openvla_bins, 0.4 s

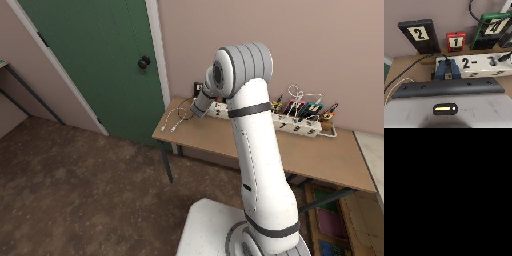R 85 -143 902, 23 -25 94, 96 22 -17, 14. Base. Camera 705, 0 -62 -78

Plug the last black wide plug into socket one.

128 127 126 128 128 128 67 128 128 128
